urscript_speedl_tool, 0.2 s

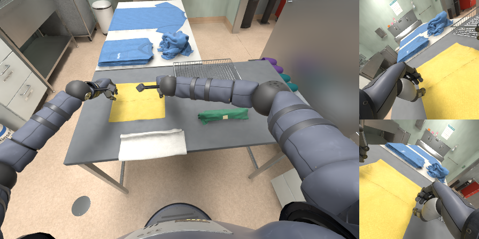R -94 527 539, -14 97 19, -16 -22 96, 17, tips 15 31 124, 21 63 125, 4 62 126, -13 63 121, -28 65 109. L -316 527 523, 9 97 22, 6 21 -98, 16, tips 15 -31 125, 21 -62 125, 4 -63 125, -13 -63 122, -27 -65 109. Base. Head -6 54. Camera 1441, 0 81 58, 100 0 0

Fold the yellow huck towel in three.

speedl(in_tool([0.000, 0.000, 0.000, 0.00, 0.00, 0.00]), a=5) # right
rq_move(211) # right
set_thumb([0.000, 0.000, 0.000]) # right
set_index([0.000, 0.000, 0.000]) # right
set_middle([0.000, 0.000, 0.000]) # right
set_ring([0.000, 0.000, 0.000]) # right
set_little([0.000, 0.000, 0.000]) # right
speedl(in_tool([0.000, 0.000, 0.000, 0.00, 0.00, 0.00]), a=5) # left
rq_move(210) # left
set_thumb([0.000, 0.000, 0.000]) # left
set_index([0.000, 0.000, 0.000]) # left
set_middle([0.000, 0.000, 0.000]) # left
set_ring([0.000, 0.000, 0.000]) # left
set_little([0.000, 0.000, 0.000]) # left
set_base([0.052, 0.000, 0.00])
set_head([0.00, 0.00])
